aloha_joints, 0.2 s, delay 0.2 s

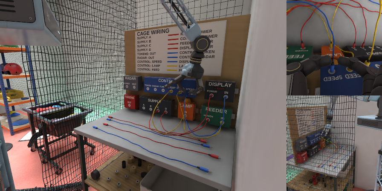R joints -29 66 -27 82 -124 -48 27, 801 224 208, -3 23 -97, -60 77 20, 13, tips 0 -19 158, 30 125 157, 0 18 160, -30 125 157. Torso joints 793. Base. Camera 228 -478 390, 38 90 -22, 92 -39 0
[-0.505, 1.151, -0.469, 1.430, -2.171, -0.835, 0.474, 0.09, 0.000, -0.019, 0.158, 0.030, 0.125, 0.157, 0.000, 0.018, 0.160, -0.030, 0.125, 0.157, 0.793, 0.000, 0.000, 0.000]

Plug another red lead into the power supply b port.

[-0.519, 1.027, -0.462, 1.632, -2.185, -0.790, 0.299, 0.08, 0.000, -0.020, 0.158, 0.030, 0.125, 0.156, 0.000, 0.017, 0.160, -0.030, 0.125, 0.157, 0.793, 0.000, 0.000, 0.000]
